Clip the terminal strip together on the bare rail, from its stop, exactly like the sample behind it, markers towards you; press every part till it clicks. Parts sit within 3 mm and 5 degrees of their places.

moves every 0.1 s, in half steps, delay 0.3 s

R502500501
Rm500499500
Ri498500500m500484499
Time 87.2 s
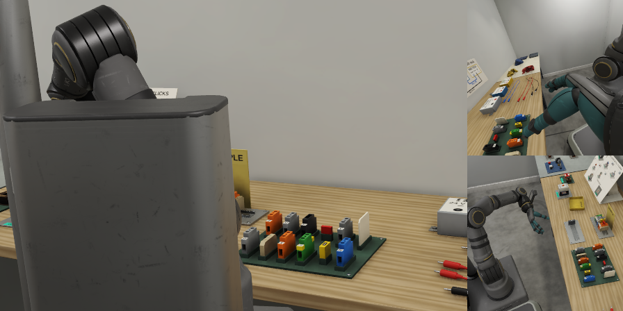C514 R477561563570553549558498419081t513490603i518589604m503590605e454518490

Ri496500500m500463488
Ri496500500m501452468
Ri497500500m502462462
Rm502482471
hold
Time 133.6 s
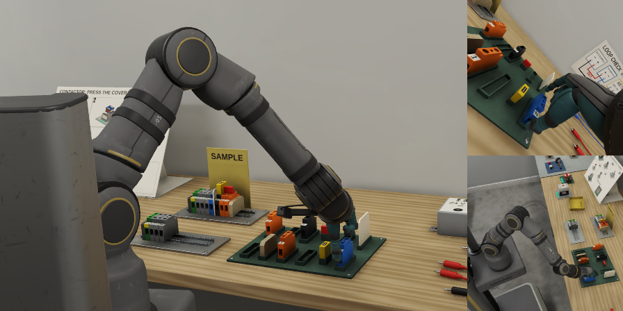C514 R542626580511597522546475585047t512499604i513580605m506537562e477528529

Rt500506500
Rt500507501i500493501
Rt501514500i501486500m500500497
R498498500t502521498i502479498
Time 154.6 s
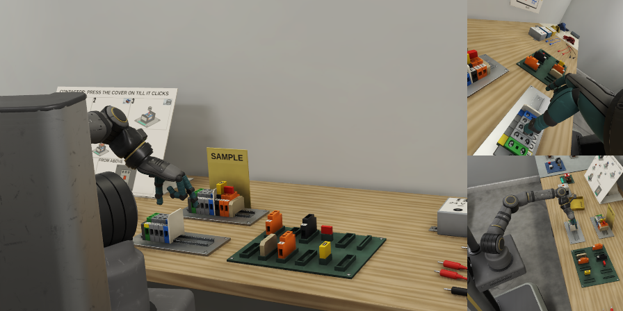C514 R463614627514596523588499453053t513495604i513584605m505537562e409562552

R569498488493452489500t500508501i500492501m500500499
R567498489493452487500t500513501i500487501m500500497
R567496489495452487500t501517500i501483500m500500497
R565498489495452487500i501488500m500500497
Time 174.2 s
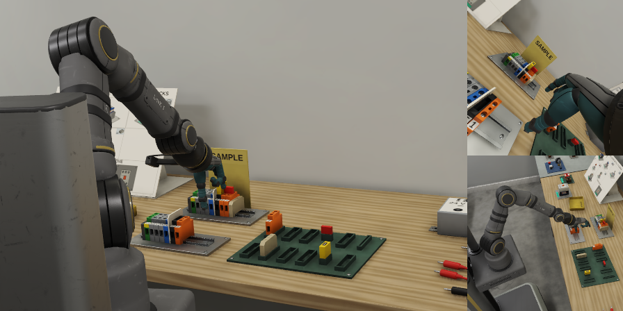C514 R483611627510597521546476586050t513497604i513582605m505536562e440523537

R599530501503500497500
R568534499
R533528500
R515520500
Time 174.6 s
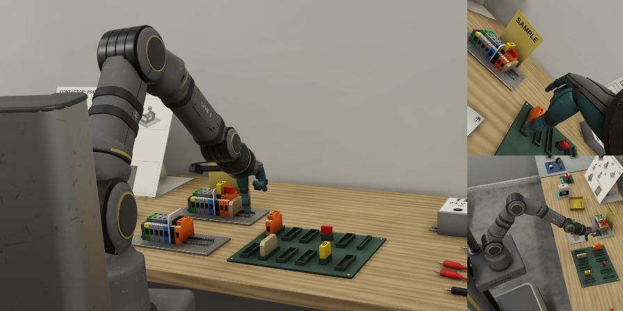C514 R505615628513596524545473585050t513497605i513582605m505536562e458527540

R504508501
hold
hold
R500514500
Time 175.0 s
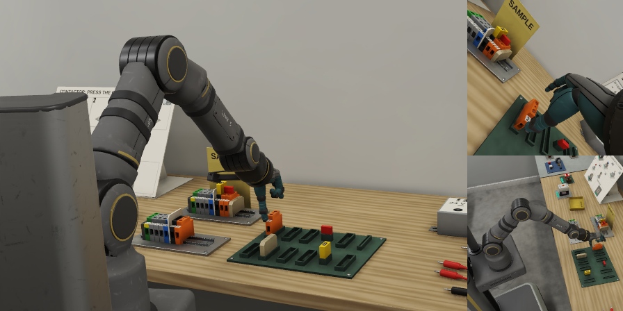C514 R511620628514596525546472584050t513497604i513582605m505536562e466531541

R500528500
R500540500
R500540500t500503500i500496500
R500532498t500505500i500494500
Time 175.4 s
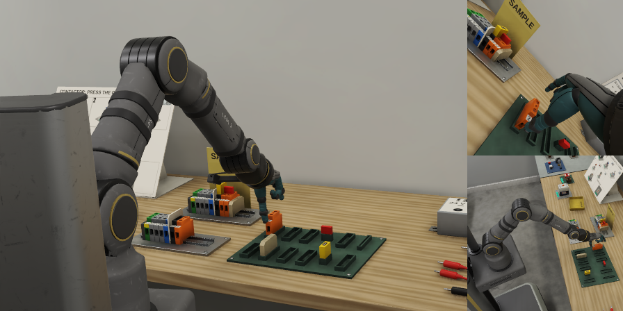C514 R511622628513596525546472584050t513497605i513582605m505536562e466532542

R500522498i500494500
Rt500505500i500494500
R502504500t500504500i500494500
Rt500504500i500494500
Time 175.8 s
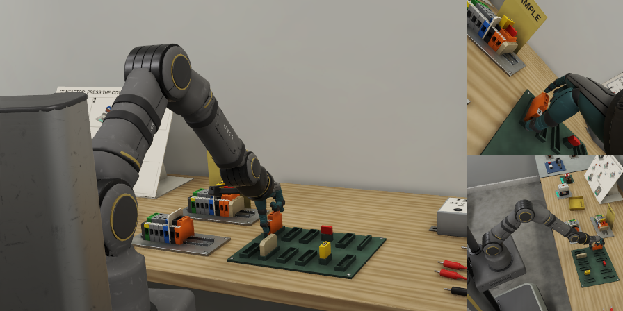C514 R511627628513596525546472584043t513501605i513576605m505536562e466535545

Rt500501500i500498500
Rt500508500i501492500m500500499
R500498500t500516500i501484500m500500497
R500482500t501520499i502480498
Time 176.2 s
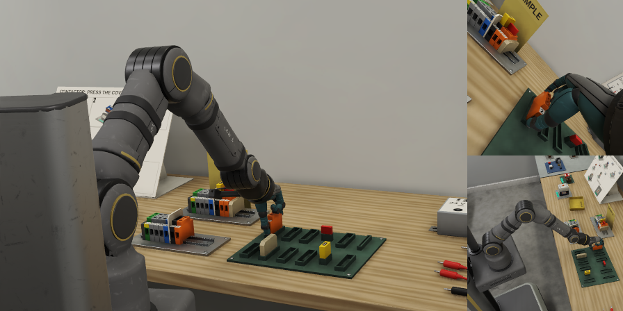C514 R511628628513596525546472584039t513503604i513573605m505536562e467535545

R494464500i501481498m500500497
R466454496t501521498i501480497m500500497
R432456493499500502500
R401474490m500500497
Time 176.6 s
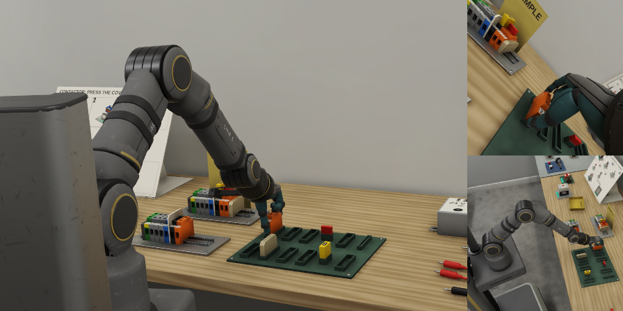C514 R511626628513596525546472584037t513504605i513571605m505537559e466534544

R384490489497500503500
R375504489497500503500
R373506489497500503500m500500498
R375508489
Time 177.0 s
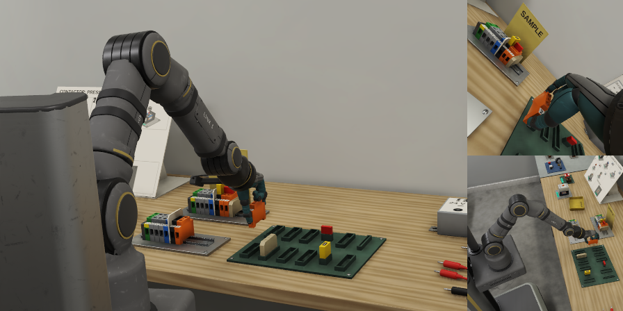C514 R497621626512596524546473585037t513504605i512571605m505537556e455528542

R384510489499500502500
R405514491m500501498
R432516493
R464514497
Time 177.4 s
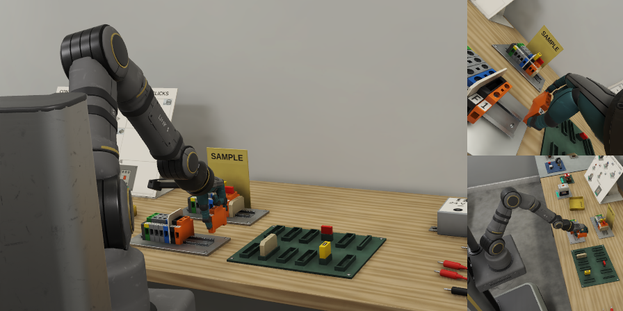C514 R478622624511597523546475585037t513504605i512571605m505537554e443526541

R485512498
hold
hold
hold
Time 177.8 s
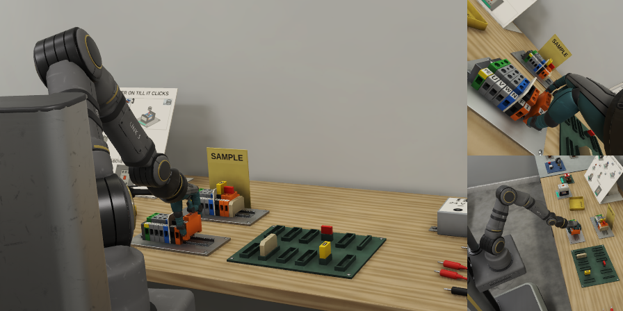C514 R467624623511597522546475585037t513504605i512571605m505538553e432527541

hold
hold
hold
R502498501
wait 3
R500502502497498505500
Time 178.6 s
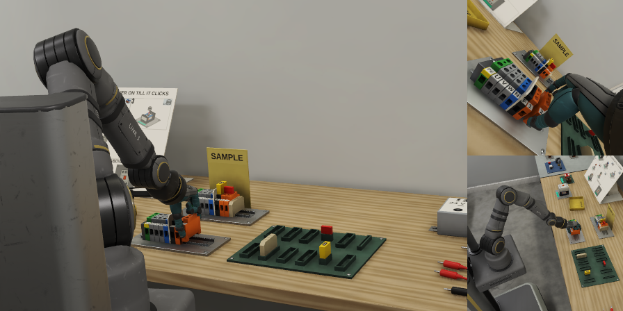C514 R467625623511597522546475585037t513504605i512571605m505538553e432527541

R499506504494496508500
R498508507494496508500
R495510505t499521498
R495508503
R493506504
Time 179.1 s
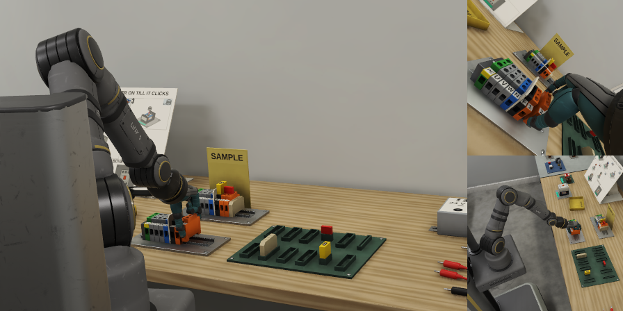C514 R467625624509597521546477586037t513504605i512571605m505538553e434527541

hold
hold
hold
R498506500t502526497i503476496
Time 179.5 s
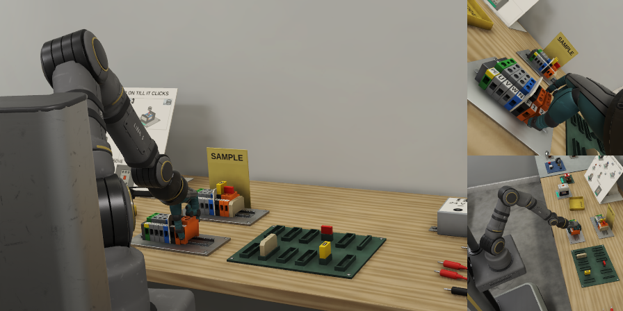C514 R466627625507598520545480587037t511504604i512571605m505538553e434528542

R498512500t504540491i505463489m500500501
R498518500t505546487i506457485
R496524501t505548485i507456483
R496528501498500500500i507456483
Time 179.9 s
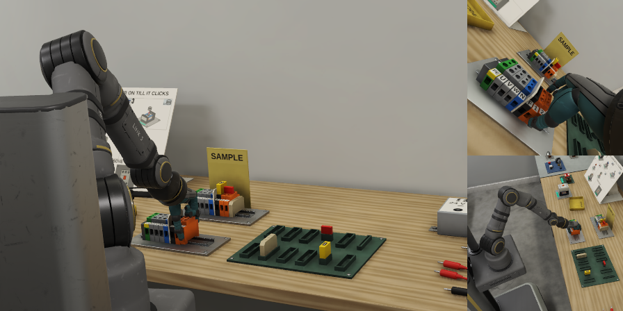C514 R465627625507598520546479587037t511505604i511570605m505538553e434528543

R494532501m500500499
R497530503t506546485
hold
hold
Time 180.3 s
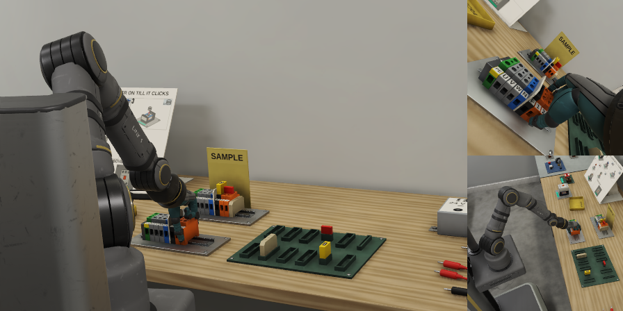C514 R465628624507598520546479586035t510507604i512571605m505538553e434529543

R499514504
R501504504t504536492i504464491
R501500504t501512499i501487499
R501500504t500499500i500501500m500500501
R500500502t500499500i501502500m500500501
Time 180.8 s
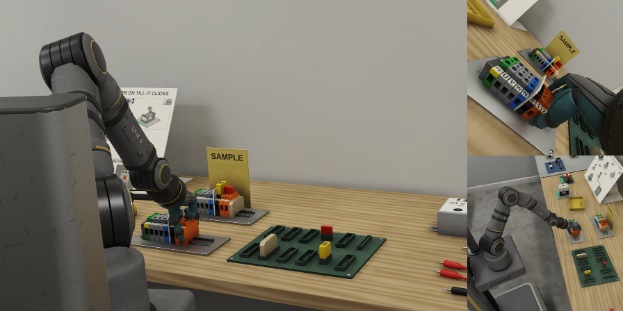C514 R465628624506598519546480586035t510507604i512571605m505538553e434529543

Rt500499500i501502500
Rt501499500i501502500
R504498499t501495499i500506500m500500501
R516494492t502490500i500510501m500499504
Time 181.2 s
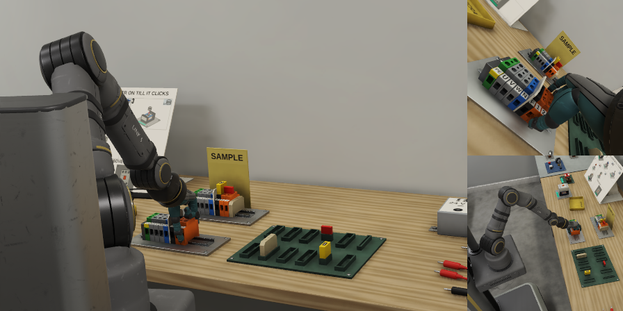C514 R465628625506598519546480587040t510503604i512574605m505538553e434529543

R534490481t502492500m500500505
R561484464t502497500i501502500m500500505
R582480450498502500500t501501500i501498500m500500505
R598476440498502499500i501498500m500499504
R603476434496502499500t500501501i500501499
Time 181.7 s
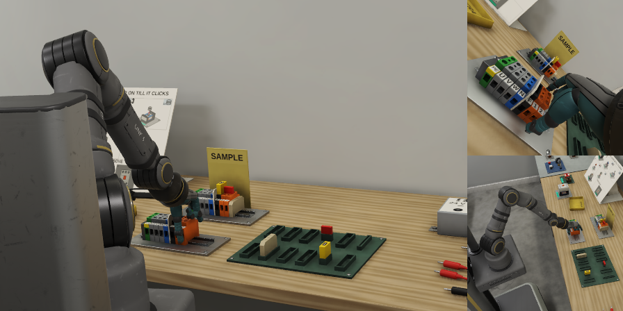C514 R468627623507598519546480587053t512495604i512584605m505537557e438527541

R607476433
R607476433496502499500m500500501
R607480433
R600484437496502499500
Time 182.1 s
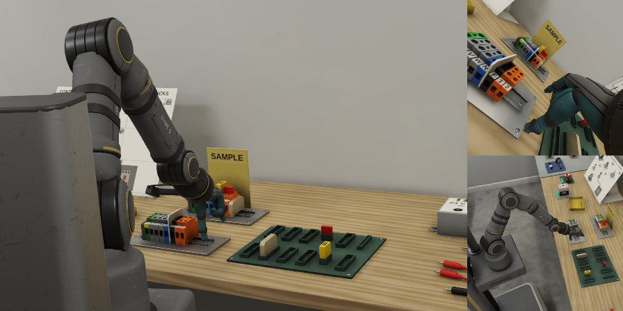C514 R482624615507598518546481587049t512496604i513578607m505536562e447523537

R582496448
R560506462498500499500
R534512479
R516512492
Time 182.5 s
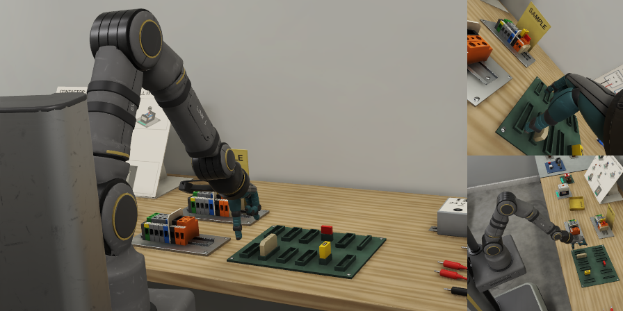C514 R501620602508598516547482587048t512497605i513578607m505536562e461519527

hold
hold
hold
hold
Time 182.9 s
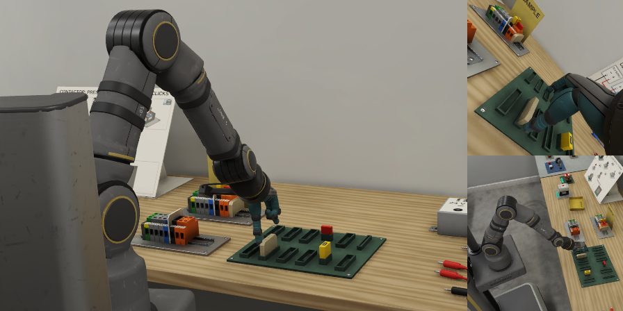C514 R507622599508598515547483587048t512497605i513578607m505536562e464520526

hold
R500500500
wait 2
R498514500
R498526500
R498538500
R500536500t500501500i500504499
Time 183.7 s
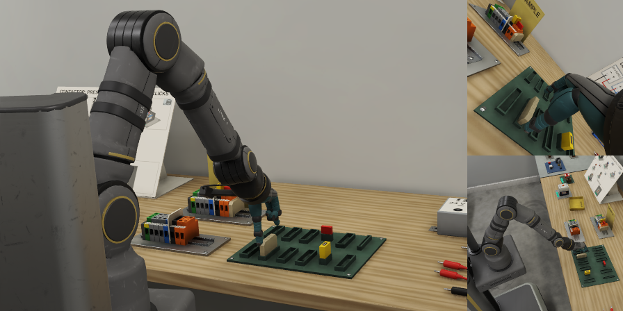C514 R507622599509598515547483587048t512497605i513578607m505536562e464520527

R500530500t500503500i500502499
R500520500i500502499
Rt500503500i500502499
Rt500503499i500503498
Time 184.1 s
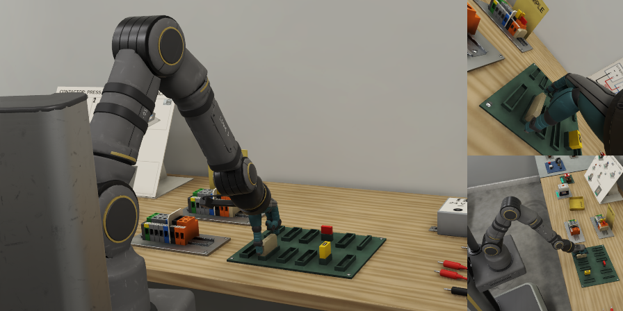C514 R507628599508598515547483587048t512497605i513579607m505536562e466523530

Ri500503498
Rt500503500i500508498
Rt500505500
R502496501t500505500
R502482501
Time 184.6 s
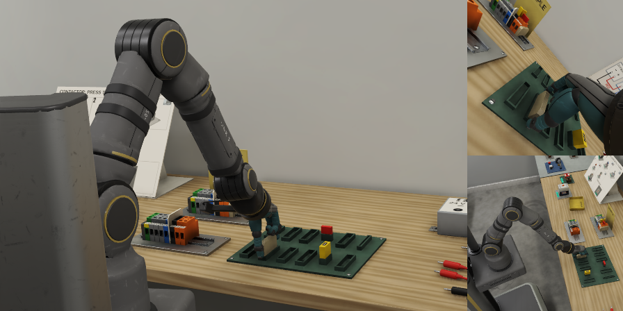C514 R506630599509598515547483587043t513502604i513578607m505536562e466524531

R497464505t500504500
R471454518t500500501i500501500
R443458535500500502500t500504500i500496501m500500499
R417474554499500502500t500509500i500490502m500500497
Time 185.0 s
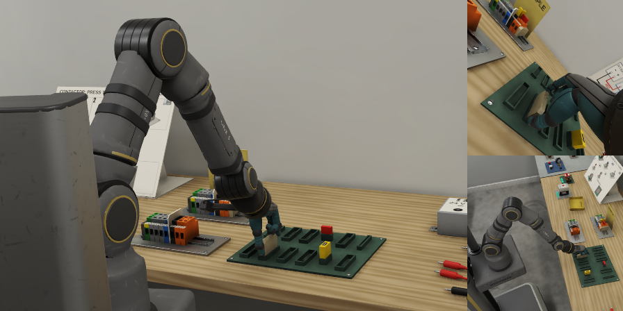C514 R507627599509598515547483587041t513506604i513584605m505536562e466523530

R403490564t500499500i500499500m500501500
R396502568t500501500i500499499m500500501
R392508569499500502500t500501500
R396508568t500501500i500499499
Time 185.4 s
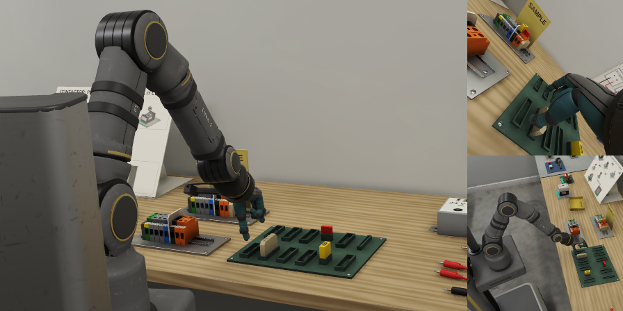C514 R495622606508599515547483587033t513512605i513578607m505536561e456521531

R401510565t500501500i500497500
R420512551t500503500i500496500
R441514536t500502500i500495500
R468514521t500502500i500496500
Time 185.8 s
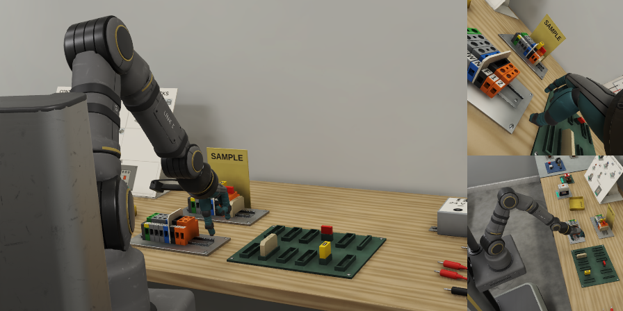C514 R478623617507599514547485587034t512511605i513578605m505536562e442524538

R486510510t500502500i500496500
R499506502i500495500
Rt500502500
Rt500503500i500496500
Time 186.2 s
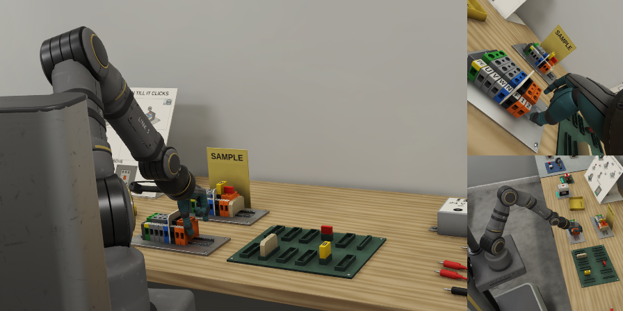C514 R470625622507599514547485587029t512513605i513574605m505536562e435527541

Rt500503500i500495500
Rt500504500i500495500
Rt500504500i500495500
Rt500504500i500495500
